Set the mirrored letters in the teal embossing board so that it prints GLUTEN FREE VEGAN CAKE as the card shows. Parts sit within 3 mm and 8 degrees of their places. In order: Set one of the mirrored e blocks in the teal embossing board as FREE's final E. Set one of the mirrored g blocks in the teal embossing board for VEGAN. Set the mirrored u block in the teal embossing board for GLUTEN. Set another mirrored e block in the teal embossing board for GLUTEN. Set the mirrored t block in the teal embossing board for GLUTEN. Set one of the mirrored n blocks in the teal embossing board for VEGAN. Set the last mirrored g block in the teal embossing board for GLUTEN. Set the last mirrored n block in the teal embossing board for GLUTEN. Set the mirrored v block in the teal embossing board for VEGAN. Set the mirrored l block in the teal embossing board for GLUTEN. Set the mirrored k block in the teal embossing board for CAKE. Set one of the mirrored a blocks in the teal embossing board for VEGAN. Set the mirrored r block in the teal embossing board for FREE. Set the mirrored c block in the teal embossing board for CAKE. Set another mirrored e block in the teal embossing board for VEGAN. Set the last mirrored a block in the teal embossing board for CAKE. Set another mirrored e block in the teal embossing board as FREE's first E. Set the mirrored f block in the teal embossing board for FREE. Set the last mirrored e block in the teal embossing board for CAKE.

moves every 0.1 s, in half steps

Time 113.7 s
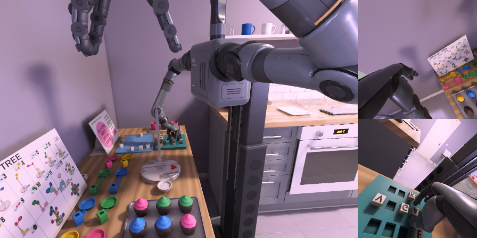C519 R486629525499600500597501476017t517522623i525568625m506544567r487541560e492515572 L484497321500600501597500524096t517513622i529394623m506393625r482393621e574509330

R500478500m500500506r500498506
R497472503500498500500m500500506r500499505
R489472506500496500500
R469478518500490500500r500501502
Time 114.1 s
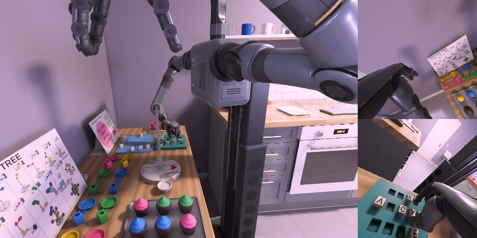C519 R484623526499600500598501479017t517523623i526569625m506544574r487540566e493510573 L484497320500600501597500524096t517513622i529394623m506393625r482393621e574509330

R447488530500484500500m500500501
R420496547500476500500m500500501r500500501
R400502559500470500500
R392502564500466500500
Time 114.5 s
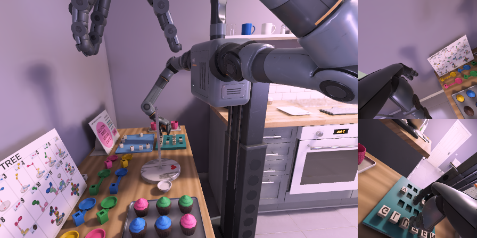C519 R466622537499600499600501497017t517523623i526569625m506544575r487540567e489512571 L484497321500600501597500524096t517513622i529394623m506393625r482393621e574509330

R391502566502466501500
R391500566502466501500
R389500565502464501500
R389502565502464501500
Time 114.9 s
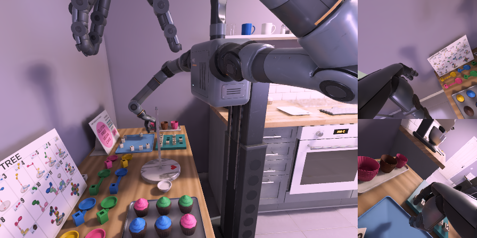C519 R443622551500600499597501523017t517523623i526569625m506544575r487540567e481518566 L484497321500600501597500524096t517513622i529394623m506393625r482393621e574509330

R394504563502466501500
R408508555502472501500
R423512546504476502500
R449514531503482503500
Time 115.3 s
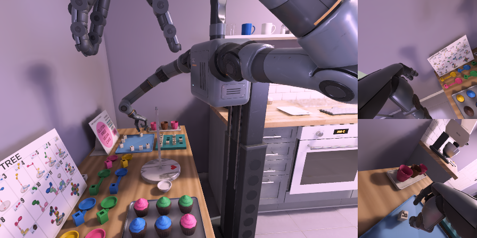C519 R426623561500600499592500540017t517523623i526569625m506544575r487540567e472524558 L484497321500600501597500524096t517513622i529394623m506393625r482393621e574509330

R469514518501490503500
R487510510501494503500
hold
R500500500502500501500
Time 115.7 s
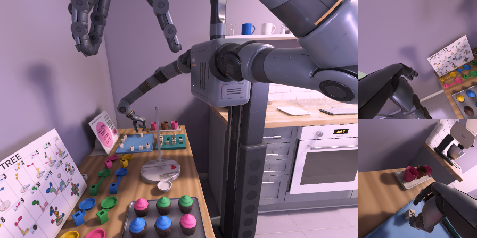C519 R422625563499600500589501545017t517523623i526569625m506544575r487540567e470526555 L484497321500600501597500524096t517513622i529394623m506393625r482393621e574509330

hold
hold
R500514500500502500500t500503500i500497500
R500526500500504500500t500505500i500494500
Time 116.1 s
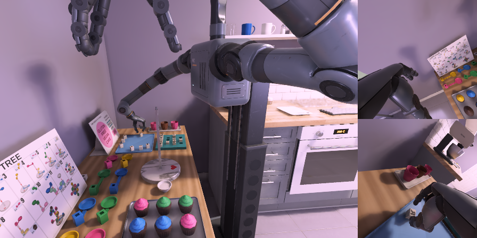C519 R422627563499600500590501544015t517524623i525568625m506544575r487540567e470527554 L484497320500600501597500524096t517513622i529394623m506393625r482393621e574509330

R501528498
R500520500t500504500i500494500
R500512500t500504500i500494500
Ri500494500
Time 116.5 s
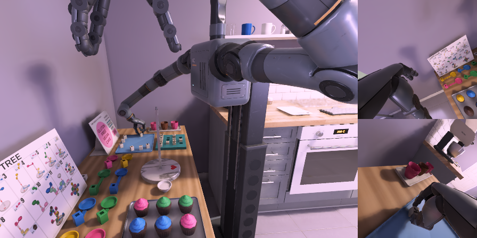C519 R422630563499600500590501543007t517529624i525562626m506544575r487540567e469530552 L484497321500600501597500524096t517513622i529394623m506393625r482393621e574509330

Rt500501500i500497499
Rt501506498i500493497m500500498r500500498
R500498500t501511497i499490496m500500497r500500497
R500494500t501512497i499489496
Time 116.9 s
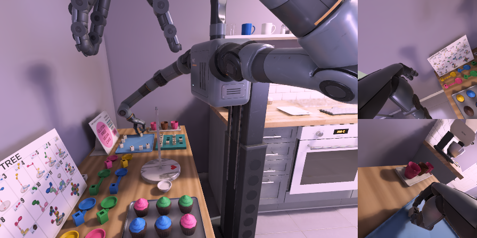C519 R422630563499600500590501543006t516529623i525560625m506544573r487540564e469530552 L484497321500600501597500524096t517513622i529394623m506393625r482393621e574509330

R500484500t502512497i499489496m500500497r500500497
R500472500m500500497r500500497
R502464501500502500500m500500497
R505460498500506500500m500500497r500500497
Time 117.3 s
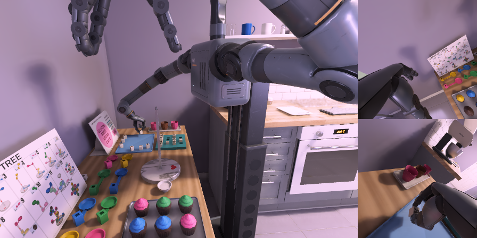C519 R422624563499600500591501542006t516530623i525560625m506544569r487540561e470527555 L484497321500600501597500524096t517513622i529394623m506393625r482393621e574509330

R514464493500518500500
R524474488500532500500m500500497r500500497
R538486481498548499500
R547496476498558499500m500500497r500501498
